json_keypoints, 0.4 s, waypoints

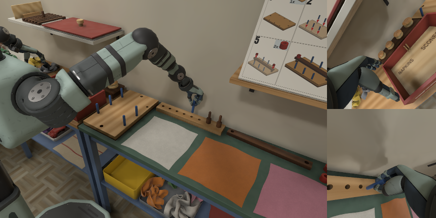R 640 -353 112, 1 0 -100, 77 -64 0, 3, tips 13 32 104, 20 49 106, 5 46 104, -8 36 47. L 361 422 209, 0 0 -100, -100 0 0, 81, tips 13 10 103, 18 -89 104, 3 -89 105, -11 -90 102. Base. Camera -165 -699 694, 69 44 -58, 55 -84 2
{"right": {"points": [639.3, -352.6, 232.4, 631.2, -345.2, 112.3, 648.8, -359.8, 112.4], "thumb": [12.8, 32.1, 104.4], "index": [19.9, 49.0, 105.9], "middle": [5.2, 46.1, 104.4], "ring": [-8.4, 35.9, 46.9]}, "left": {"points": [361.0, 422.3, 328.5, 310.5, 422.1, 208.6, 411.1, 422.1, 208.4], "thumb": [12.6, 10.3, 103.3], "index": [17.8, -89.0, 104.3], "middle": [3.4, -89.5, 105.3], "ring": [-10.6, -90.1, 102.1]}, "base": [0.0, 0.0, 0.000]}

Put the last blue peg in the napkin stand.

{"right": {"points": [627.1, -294.1, 232.8, 619.0, -289.3, 112.7, 636.4, -299.2, 112.9], "thumb": [15.8, 47.2, 98.3], "index": [17.5, 37.5, 101.9], "middle": [5.0, 41.5, 102.0], "ring": [-8.3, 35.9, 46.9]}, "left": {"points": [361.2, 422.4, 328.2, 310.6, 422.3, 208.3, 411.2, 422.2, 208.1]}}
